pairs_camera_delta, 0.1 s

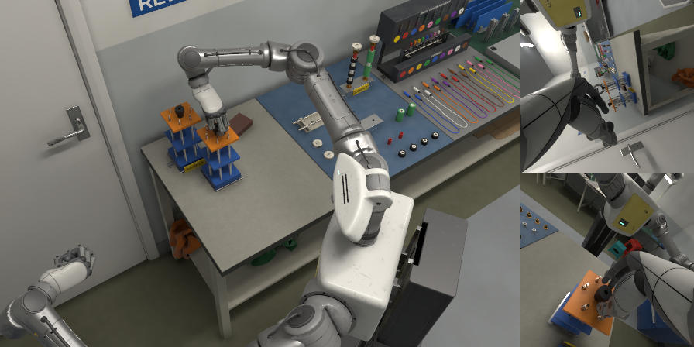R -139 -153 1546, -1 63 78, 55 65 -52, 39, tips 14 23 135, 26 78 136, 6 78 136, -11 44 71. L -482 204 1245, -30 -48 82, -95 25 -21, 8, tips 17 -33 122, 18 -69 124, 7 -46 80, -11 -43 71. Base. Camera 1362, 1 -63 -78

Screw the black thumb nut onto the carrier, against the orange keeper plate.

R: position x=+0 y=+0 z=+0 rotation rx=+0.1 ry=+0.2 rz=-0.1 grip=-8 thumb thumb_x=+1 thumb_y=+6 thumb_z=+0 index index_x=+0 index_y=-5 index_z=+0 middle middle_x=+0 middle_y=-5 middle_z=+0 ring ring_x=+0 ring_y=+0 ring_z=-1 | L: position x=+0 y=+0 z=+0 rotation rx=+0.0 ry=+0.1 rz=+0.0 grip=-1 thumb thumb_x=+0 thumb_y=+0 thumb_z=+0 index index_x=+0 index_y=+0 index_z=+0 middle middle_x=+0 middle_y=+0 middle_z=+0 ring ring_x=+0 ring_y=+0 ring_z=+0 | base forward=+0 left=+0 turn_left=+0.0
